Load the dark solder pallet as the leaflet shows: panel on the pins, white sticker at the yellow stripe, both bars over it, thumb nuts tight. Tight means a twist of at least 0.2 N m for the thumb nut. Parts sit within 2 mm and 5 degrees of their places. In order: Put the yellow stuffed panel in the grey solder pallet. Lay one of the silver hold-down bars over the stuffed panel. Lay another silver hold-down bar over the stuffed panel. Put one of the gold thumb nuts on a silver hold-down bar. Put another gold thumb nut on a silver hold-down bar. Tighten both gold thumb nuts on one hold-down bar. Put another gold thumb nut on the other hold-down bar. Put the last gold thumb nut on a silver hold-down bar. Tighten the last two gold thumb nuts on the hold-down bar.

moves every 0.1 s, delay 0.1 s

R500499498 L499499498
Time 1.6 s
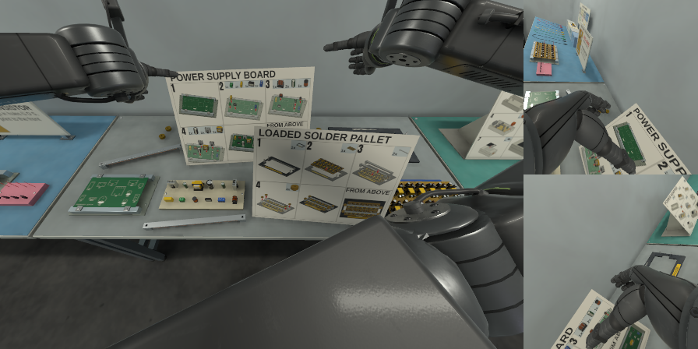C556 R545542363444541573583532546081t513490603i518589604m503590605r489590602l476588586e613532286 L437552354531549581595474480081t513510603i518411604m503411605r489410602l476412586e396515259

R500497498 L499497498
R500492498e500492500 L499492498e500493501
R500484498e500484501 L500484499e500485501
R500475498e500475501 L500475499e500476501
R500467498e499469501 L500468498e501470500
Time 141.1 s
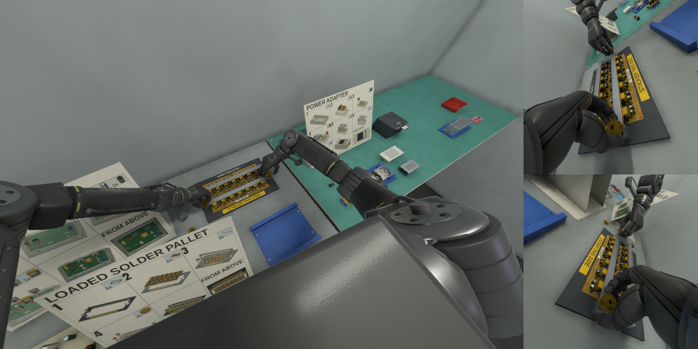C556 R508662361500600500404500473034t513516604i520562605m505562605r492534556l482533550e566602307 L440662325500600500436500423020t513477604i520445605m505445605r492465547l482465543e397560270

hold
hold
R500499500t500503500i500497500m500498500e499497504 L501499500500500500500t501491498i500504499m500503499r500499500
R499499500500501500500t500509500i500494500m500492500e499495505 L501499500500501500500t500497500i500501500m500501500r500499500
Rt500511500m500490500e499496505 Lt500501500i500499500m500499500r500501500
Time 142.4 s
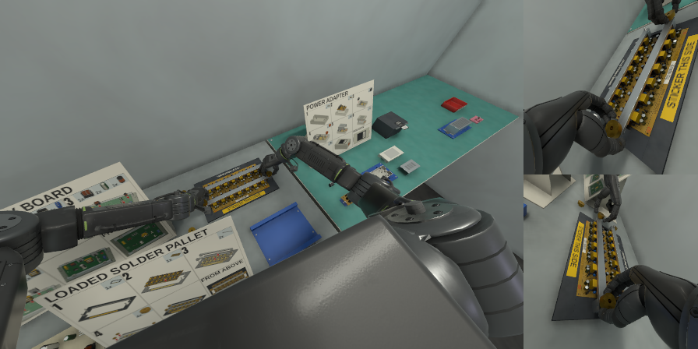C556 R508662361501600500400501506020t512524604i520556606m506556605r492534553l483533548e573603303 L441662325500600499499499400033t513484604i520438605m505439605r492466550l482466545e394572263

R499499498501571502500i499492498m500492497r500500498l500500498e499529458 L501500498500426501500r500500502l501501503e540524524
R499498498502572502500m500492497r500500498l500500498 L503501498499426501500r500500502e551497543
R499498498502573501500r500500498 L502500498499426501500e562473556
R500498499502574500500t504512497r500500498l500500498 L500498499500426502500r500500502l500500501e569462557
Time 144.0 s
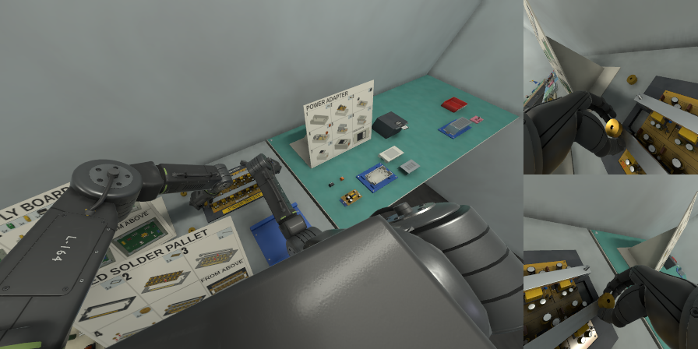C556 R508662361500600500556500583020t514523604i521556605m505555605r491535547l482535543e530623273 L440662326500600500598500519034t513484604i520438605m505438605r492466555l482467550e429569286

Rt500507498i499496499m500497499 Lt500499500i500501500m500501500
Rt500503499i500498499m500499499 Lt500493500i500506500m500506500
R500499499500501500500t500499500i501500500m500500499 L500499499500501500500t500489500i500511500m500511500
Rt500499500i500501500m500501500 Lt500496500i500501500m500501500
R500499499500500500500t500498500i500502500m500502500 Lt501493498i499501499m500502499r500500498l500500498
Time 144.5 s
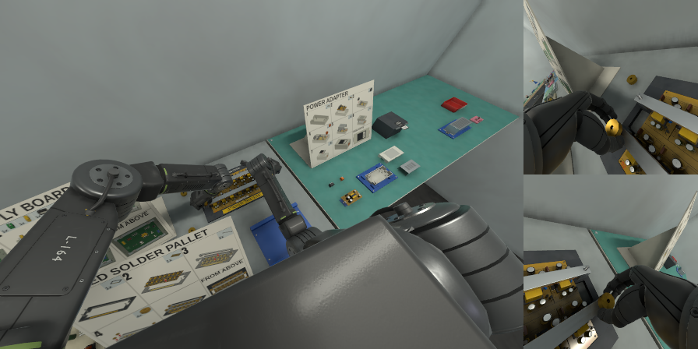C556 R508662361500600500556500583021t514522604i521556605m506555605r491536547l481535542e530623272 L440662326500600500598500519027t513480604i520441605m505441605r492466555l482467550e429569286

R500499499500483500500t500498500i500503500m500503500e523504503 Lt501489497i499502499m500503498
R500500498500462500500t500496500i500505500m500505500r500500501l500500501 L499499498500502500500r500500497l501500498
R500499498500443500500t500496500m500505500r500500503l500499503e575504508 L499499498500517500500t500489497i500504499m500505498l501500498e488500497
R500499497500433500500i499503500r500497504l501498505e587496516 L500499498501538500500i500504499r500500498
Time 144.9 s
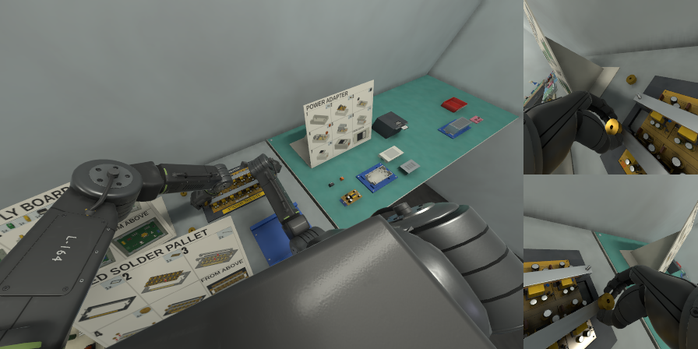C556 R508662361500600500546500589027t513519605i521560605m506559605r491536547l481535542e534624273 L440662326500600500598500518021t513477604i519444605m505443604r492466553l482467548e429569286

R500499497500428500500t499498500r500499505l500499503 L500499498500557500500t500488497m500505499r500500498l500500498e466493490
R501500496500427500500r500499503l501498503 L500499497500568500500r500500498l500500498e454498482
R501499497500427501500l501499503 L500499497500572500500r500500498e444507472
R501498498499427502500r500500502 L500499497501573499500r500500498l500499498e440509465
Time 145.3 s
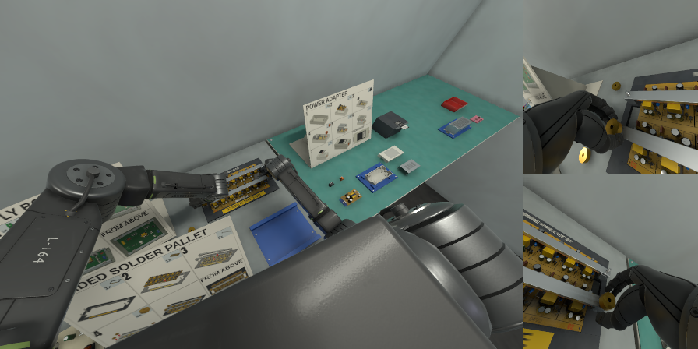C556 R507662360502600500475500597034t513516605i520563605m506562605r492534552l482533547e559621278 L440662326499600499596500471020t513477604i520444604m506444605r492467551l483467546e420567284

R502497500499428502500 L500499497501573499500e439513457
R504497501499428502500r500500502l500500501e520463550 L499499498501573499500e444512455
R504497502500428502500r500500502e498470547 L499499498501573499500r500499499l500499499e452505458
R502497502500429502500 L498499498502574499500e462497466
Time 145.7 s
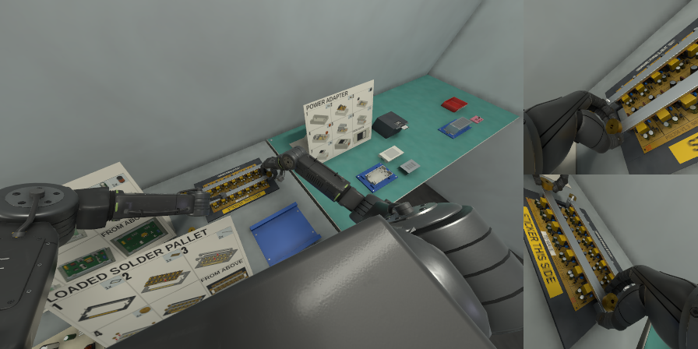C556 R507663360502600500420502560034t513516605i520563605m506562605r492534554l482533549e574610293 L440662325500600499557499418020t514477604i520444605m506444605r492467549l482466544e403570273

R500496501500438503500 L498498498502574499500
R498496501499452503500i500499500 L498498499502573499500
R498496500499469502500e480487523 L499498500501562499500r499499499l500499500
L500498501501548499500
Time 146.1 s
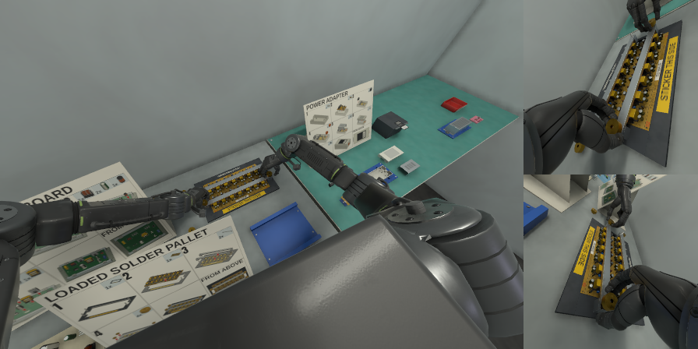C556 R508662361501600501401501487034t513516605i520563605m506562605r492534556l482533550e569604305 L440662325499600499474499403020t514477604i520444604m506444605r492466548l482466543e394567266

L500498501501531499500
hold
hold
hold
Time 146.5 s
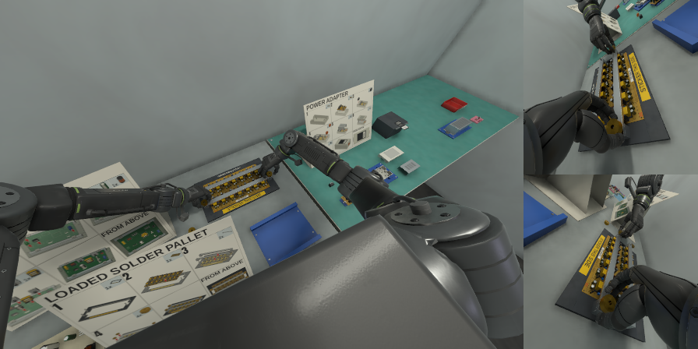C556 R508662360500600500404500473034t513516605i520562605m506562605r492534556l482533550e567602308 L440662325500600500437500422020t514477604i520444604m506445605r491465547l482465543e397561270

hold
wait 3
R500500500
hold
Lt498488497r500499499
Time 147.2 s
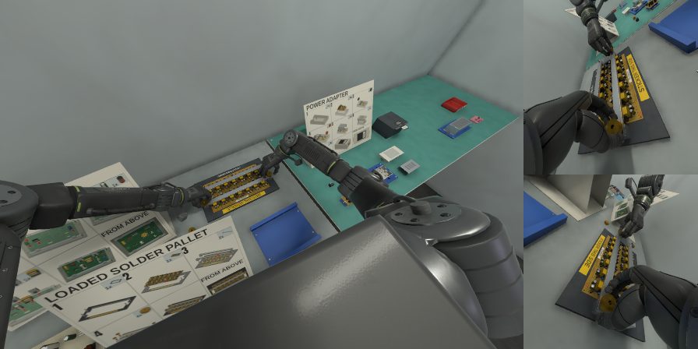C556 R508662361500600500404500473034t513516605i520562605m506562605r492534556l482533550e567602308 L440662326500600500435501424020t514477604i520444605m506444605r491465547l482465543e397560270

hold
hold
R500499500t500505500i500495500m500496501 L501499500500501500500t499493498i500502499m500502499
R499499500500501500500t500510500i500489500m500491501 Lt500499500i500501500m500501500
Rt500503500i500498500m500499500e500497503 Lt501501500i500499500m500499500
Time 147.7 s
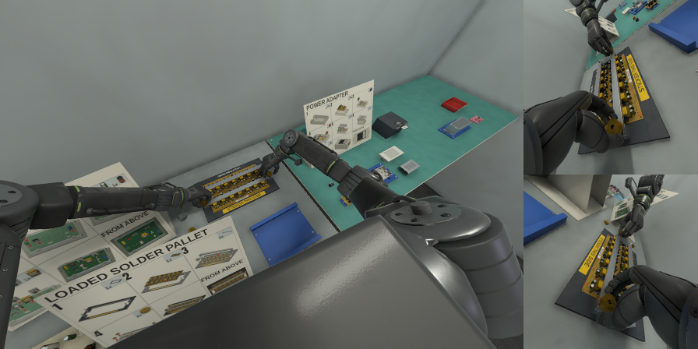C556 R508662361500600500404500473032t513517605i520561606m506562605r492534556l482533550e566602308 L440662326500600500435501424020t513477604i520444604m506444605r491464547l482465543e397560270

Rt501508498i499496499m500496498r500500499l500500499 L501499499500497500500t501501500i500498500m500498500
Rt501512497i499495498m500496498r500500497l500500498 L501499499500479500500t500501500i500497500m500497500
R500499499500504500500t501513496i499494498m500494498l501500498 L500500498500458500500t500502500i500497500m500497500e485525479
R500499499501521500500t501512497i499494498r500500498l501501498 L500500497500440500500t500503499i500497500m500496500
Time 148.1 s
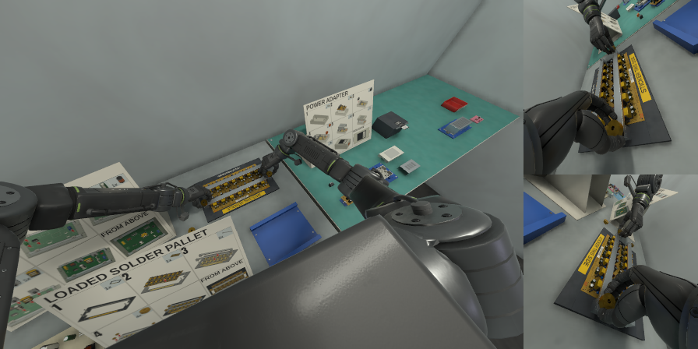C556 R508662361500600500404500473021t513523604i520556605m506556604r492534554l482533549e566601308 L440662326500600500438500421026t513481605i520442604m506443605r491464547l482465543e397561270

R501499498501542500500i499493499r500500498l501501498 L499499497500431500500i500499500e495543479
R501499498501559500500r500500498l500500498 L499498497500427501500t500502500i500499500r500500501l500501502
R502499498500567501500m499496499r500500498l500500498 L499498498500426501500i500498500m500498500r500501503e520539502
R501499498500570501500e517520462 L500499498500426501500i500498501r500503504l501502504
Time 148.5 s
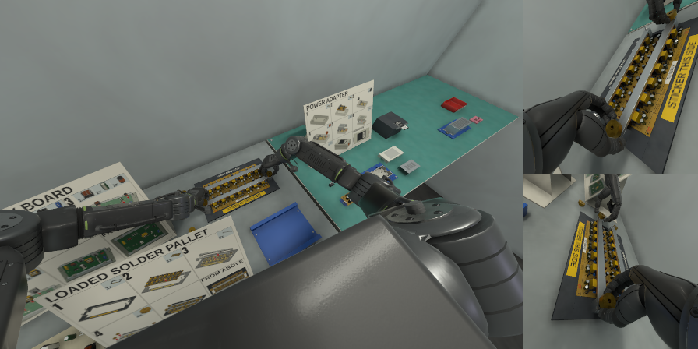C556 R508662361502600500401502515020t512524604i520556606m506556604r492534551l482533546e573603304 L440662326501600499509499400032t513484604i520440604m506439605r491464548l482465544e394572264

R500499498501571502500r500500498l500500498 L502500498500426501500t499500500r500502505l500501503e539524523
R499499498502572501500 L503501498500426501500r500500503l500500503e550499541
R499499498502573501500 L503500498500426501500r500500503l500500502e562474555
R500499499502574500500t504511497r500501498l500501499 L501498499500426502500r500500503e569463556
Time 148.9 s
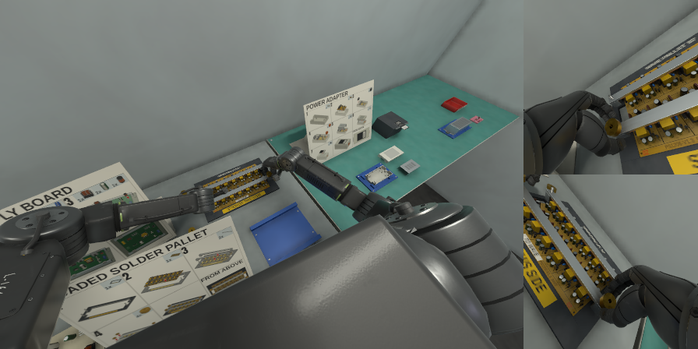C556 R507662361501600499437501578019t511524604i520556606m505556605r492534549l482533544e576610292 L441663325502600499577498436034t513484604i520438605m506437605r491466553l482466548e404580269

R500499499502574500500 L498496501500428503500r500500502e567466545
R500499499501571499500 L497495501500441503500l500500501e556478531
R499498500501568499500e415517479 L498495501500456502500r500500501e540488518
R499498499501558499500e409510478 L499496501500472501500e524494510
